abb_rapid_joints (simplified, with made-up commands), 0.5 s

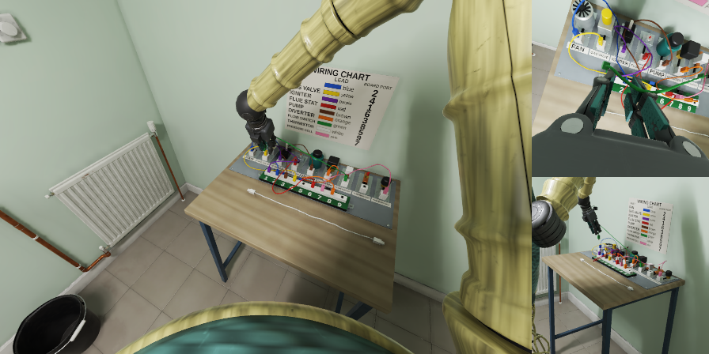R joints 136 0 34 101 -73 -46 103, 801 17 215, 42 -20 -88, -43 -91 0, 26. Torso joints 682. Base. Camera 133 3 684, 72 2 -69, 3 -100 0
MoveAbsJ [136.0,0.3,34.0,100.7,-72.6,-45.6,103.4], v10, fine, tool0;
g_MoveTo 26.0;
Set_torso [681.6];
Set_base [0.0,0.0,0.0];

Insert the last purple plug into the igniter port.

MoveAbsJ [139.1,1.3,34.1,110.0,-79.4,-40.0,104.5], v150, fine, tool0;
g_MoveTo 25.8;
